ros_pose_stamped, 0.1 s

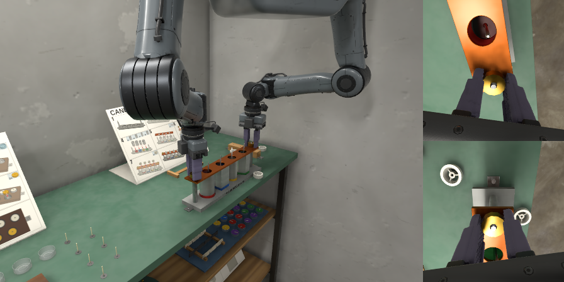R 265 -167 116, 0 -1 -100, -86 -51 0, 28. L 150 153 117, 0 0 -100, -100 5 0, 28. Base. Camera -549 508 521, 80 -48 -35, -51 -86 0
right_pose: {position: {x: 0.2651, y: -0.1672, z: 0.1160}, orientation: {x: 0.869, y: -0.495, z: 0.002, w: 0.002}}
right_gripper: {position: 0.0283}
left_pose: {position: {x: 0.1497, y: 0.1526, z: 0.1172}, orientation: {x: 0.691, y: -0.723, z: -0.001, w: 0.001}}
left_gripper: {position: 0.0283}
base: {forward: 0.0000, left: 0.0000, turn_left: 0.000}

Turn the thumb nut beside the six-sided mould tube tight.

right_pose: {position: {x: 0.2651, y: -0.1672, z: 0.1160}, orientation: {x: 0.724, y: -0.690, z: 0.003, w: 0.002}}
right_gripper: {position: 0.0234}
left_pose: {position: {x: 0.1505, y: 0.1522, z: 0.1173}, orientation: {x: 0.497, y: -0.868, z: -0.001, w: 0.001}}
left_gripper: {position: 0.0234}
base: {forward: 0.0001, left: -0.0001, turn_left: 0.000}
